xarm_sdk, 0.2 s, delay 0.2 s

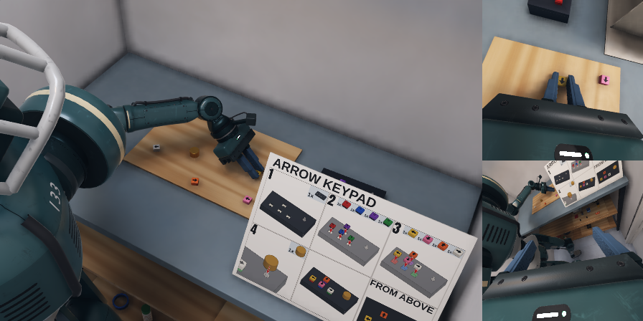R 344 -204 1179, -5 83 -55, 92 -17 -35, 110. L 279 587 826, 67 -13 -73, -20 -98 -1, 17. Base. Camera 491 -307 1852, -19 65 -73, 95 30 2
right.set_servo_cartesian([343.7, -204.4, 1179.4, -147.7, -49.6, 54.0])
right.set_gripper_position(850)
left.set_servo_cartesian([279.0, 586.9, 826.4, -179.3, -42.8, -11.9])
left.set_gripper_position(132)
base.move(0.0, 0.0, 0.0)

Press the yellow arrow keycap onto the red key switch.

left.set_servo_cartesian([291.0, 587.7, 854.4, -179.3, -42.9, -11.8])
left.set_gripper_position(3)
base.move(0.0, -0.1, 0.0)
